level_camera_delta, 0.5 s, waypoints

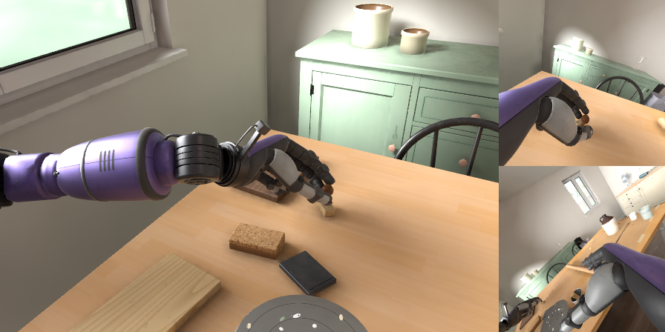R 118 371 12, -7 27 96, 100 1 7, 168, tips 26 -18 216, 37 182 218, 7 183 219, -22 184 213, -49 181 180. L 152 560 809, 78 62 -7, -10 0 -100, 35, tips 27 -49 218, 41 -111 219, 11 -111 219, -18 -70 115, -37 -68 104. Camera 632, -2 52 85, 100 3 0

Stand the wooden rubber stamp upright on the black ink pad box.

R500500500 L503500500500500500488t500492500i500501500m500510500r500500500l501500500
